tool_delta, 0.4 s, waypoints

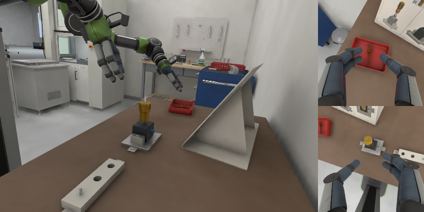R -107 77 534, 41 90 12, 1 12 -99, 52, tips 0 -35 145, 12 34 147, -12 34 147. L 112 182 906, 64 77 -3, -4 0 -100, 40, tips 0 29 145, 12 -28 146, -12 -27 147. Base. Camera 296, 3 30 95, 100 -8 0

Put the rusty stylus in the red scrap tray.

R500500500500500500501t500500501i500500500m500500500 L506500446500472500501t500500500i500500500m500499499 B500500500
